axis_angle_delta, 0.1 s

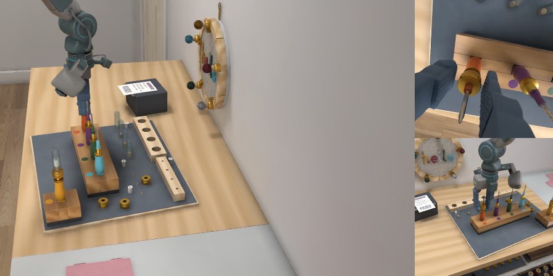R 442 337 132, -1 0 -100, 15 -99 0, 33. Base. Camera 625 -1000 822, 11 86 -51, 99 -10 4

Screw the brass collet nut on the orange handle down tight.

position: 0.3 0.3 0.0; rotation: 0.00 -0.03 1.00 16.0
base: 0.0 0.0 0.0
